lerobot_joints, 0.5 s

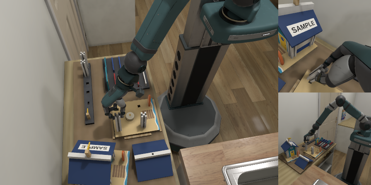R joints 65 48 98 2 31, 342 -546 1007, 28 14 -95, -1 -99 -14, 6, tips 15 33 125, 15 64 125, 7 44 69. Torso joints 807. Base. Camera 733 -542 1741, -54 11 -83, 19 98 1
{"j1.pos": 65.5, "j2.pos": 48.0, "j3.pos": 97.9, "j4.pos": 1.8, "j5.pos": 31.4, "grip.pos": 7, "thumb_x.pos": 15.0, "thumb_y.pos": 32.5, "thumb_z.pos": 124.8, "index_x.pos": 15.4, "index_y.pos": 64.2, "index_z.pos": 125.4, "middle_x.pos": 6.7, "middle_y.pos": 43.7, "middle_z.pos": 68.8, "t1.pos": 806.8, "forward.pos": 0.0, "left.pos": 0.0, "turn_left.pos": 0.0}

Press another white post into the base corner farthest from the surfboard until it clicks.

{"j1.pos": 66.2, "j2.pos": 49.3, "j3.pos": 94.0, "j4.pos": 9.1, "j5.pos": 32.2, "grip.pos": 0, "thumb_x.pos": 15.1, "thumb_y.pos": 36.8, "thumb_z.pos": 123.8, "index_x.pos": 16.0, "index_y.pos": 60.0, "index_z.pos": 124.4, "middle_x.pos": 6.7, "middle_y.pos": 43.7, "middle_z.pos": 69.1, "t1.pos": 806.8, "forward.pos": 0.0, "left.pos": 0.0, "turn_left.pos": 0.0}
